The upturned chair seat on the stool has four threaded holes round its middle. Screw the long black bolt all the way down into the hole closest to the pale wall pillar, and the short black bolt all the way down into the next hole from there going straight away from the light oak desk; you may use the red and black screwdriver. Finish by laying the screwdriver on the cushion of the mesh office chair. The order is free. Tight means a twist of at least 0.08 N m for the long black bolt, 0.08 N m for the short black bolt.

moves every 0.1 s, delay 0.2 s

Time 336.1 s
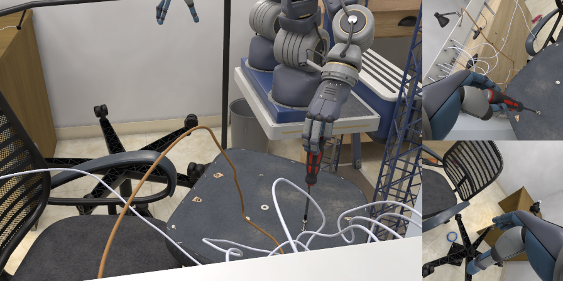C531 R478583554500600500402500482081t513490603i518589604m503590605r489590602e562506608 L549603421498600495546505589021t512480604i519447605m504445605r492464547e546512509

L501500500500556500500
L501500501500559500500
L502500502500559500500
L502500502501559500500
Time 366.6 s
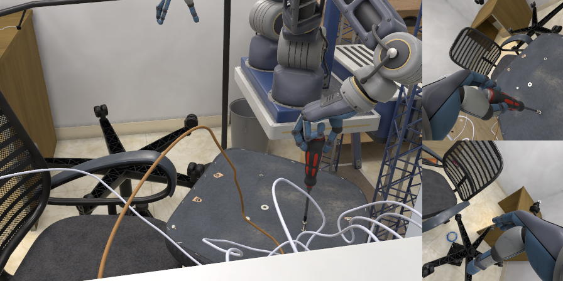C531 R478583554500600500402500482081t513490603i518589604m503590605r489590602e562506608 L549604421495600499600505493021t513480604i521447605m506445605r492464547e548524484

L501499500500442500500
L501499500500443500500
L501499500500447500500
L501499500499466500500
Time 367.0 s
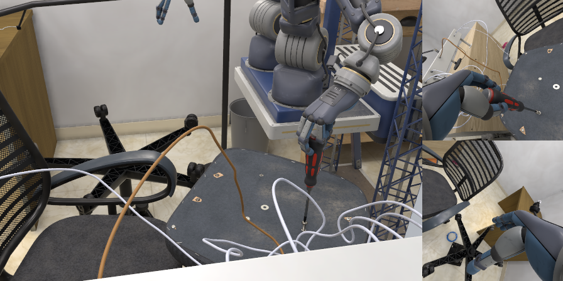C531 R478583554500600500402500482081t513490603i518589604m503590605r489590602e562506608 L549604421497600496570505572021t513480604i521447605m506445605r492464547e546514502

L501500500499492499500
L501500500500523499500
L500500500500546500500
L501500500500556500500
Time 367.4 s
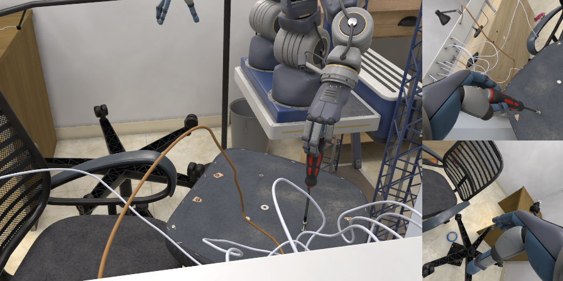C531 R478583554500600500402500482081t513490603i518589604m503590605r489590602e562506608 L549604421498600496558505581021t513480604i521447605m506445605r492464547e545513505

L501500501500559500500
L502500502500559500500
L502500502500558501500
L502500501501558501500
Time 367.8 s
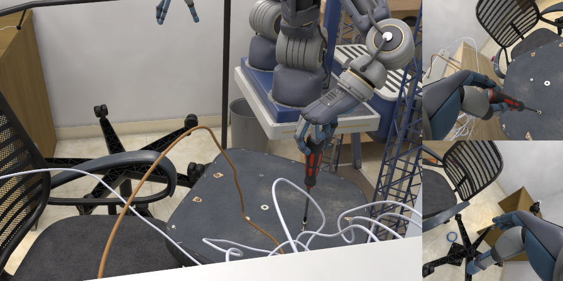C531 R478583554500600500402500482081t513490603i518589604m503590605r489590602e562506608 L549604421496600498599504509021t513480604i521447605m506445605r492464547e547522487

L502500501501558500500
L501500501500558500500
L501500501500554500500
L501500500500533500500
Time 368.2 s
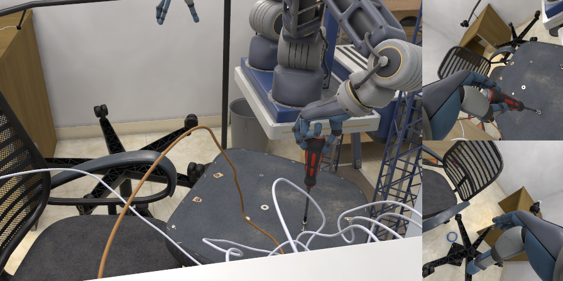C531 R478583554500600500402500482081t513490603i518589604m503590605r489590602e562506608 L549604422496600502571504430021t513480604i521447605m506445605r492464547e547533473

L500500500500512500500
hold
hold
L501499501
